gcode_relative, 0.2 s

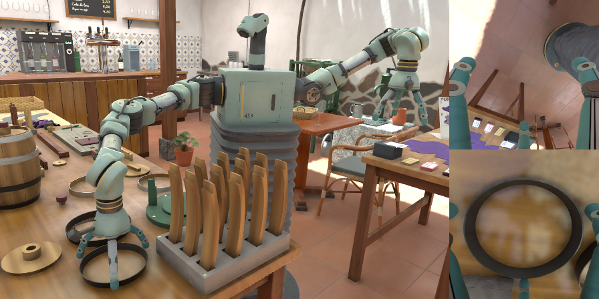R 567 -501 16, 0 0 -100, -99 -12 0, 142, tips 0 -98 135, 81 47 139, -81 47 139. L 351 405 333, 0 0 -100, 0 -100 0, 142, tips 0 82 147, 71 -41 147, -71 -41 147. Base. Camera 1328 -384 545, -94 19 -30, 19 98 3

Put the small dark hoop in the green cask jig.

T1 G91 G1 X-0.2 Y0.5 Z-1.3
T1 M100 (thumb) 0.0 -6.3 -3.4
T1 M100 (index) 10.1 6.0 -6.7
T1 M100 (middle) -10.1 6.0 -6.7
T2 G91 G1 X-0.3 Y0.1 Z0.0
